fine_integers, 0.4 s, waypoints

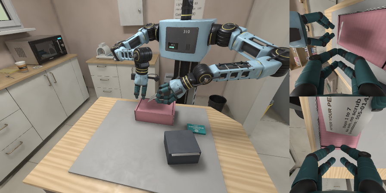R 464 -72 1035, 4 -9 -99, 91 41 0, 12, tips 19 -14 131, 19 14 131, -19 14 131, -19 -14 131. L 478 46 1064, 33 -74 -59, -24 53 -81, 0, tips 18 5 130, 19 -6 130, -19 -4 130, -19 6 130. Base. Camera 951 289 1420, -69 -47 -54, -54 84 -4
46370,-7194,103505,16590,25637,-815,1195,1858,-1395,13099,1857,1420,13092,-1857,1386,13091,-1857,-1371,13132,47753,4624,106363,-5547,25792,-13191,0,1833,471,12999,1857,-588,13050,-1857,-413,13018,-1857,604,13010,0,0,0

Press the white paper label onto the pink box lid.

46375,-7217,103496,16593,25638,-810,1163,1858,-1378,13137,1857,1408,13096,-1857,1434,13113,-1857,-1408,13144,47753,4641,103693,-5544,25859,-13067,0,1841,-992,12223,1857,1818,11637,-1857,1777,11606,-1857,-1685,11689,-2,-21,-2
